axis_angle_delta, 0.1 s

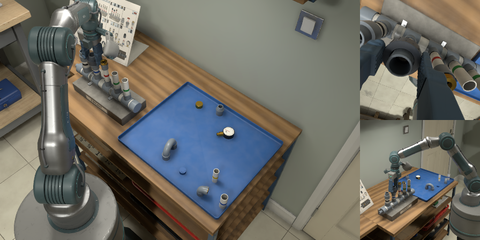R 505 378 206, 0 -1 -100, 17 -99 1, 55. Base. Camera -138 -607 1209, 48 40 -78, 65 -76 1

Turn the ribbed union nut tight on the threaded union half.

position: -0.7 0.0 0.0; rotation: 0.02 0.03 -1.00 13.9; gripper: 5.4
base: 0.0 0.0 0.0
